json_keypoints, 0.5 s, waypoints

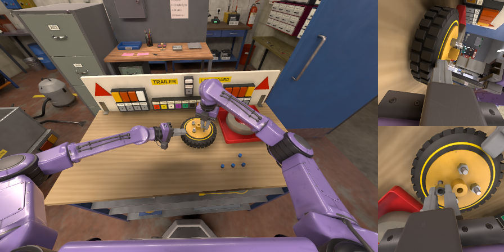R 556 -89 93, 0 0 -100, 41 91 0, 16. L 540 23 67, 37 -85 -36, 14 -33 93, 0. Base. Head -1 48. Camera 127 -1 569, 67 -1 -74, -1 -100 0
{"right": {"points": [555.4, -89.2, 213.3, 548.2, -105.3, 93.3, 563.1, -72.5, 93.4]}, "left": {"points": [495.6, 125.7, 110.3, 541.8, 19.9, 76.1, 538.9, 26.5, 57.5]}, "base": [0.0, 0.0, 0.000], "head": [-0.014, 0.839]}

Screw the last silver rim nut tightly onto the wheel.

{"right": {"points": [557.4, -89.2, 196.5, 553.2, -98.1, 76.5, 561.7, -79.5, 76.6]}, "left": {"points": [497.4, 125.7, 106.1, 543.3, 20.3, 70.3, 540.2, 27.2, 51.7]}}
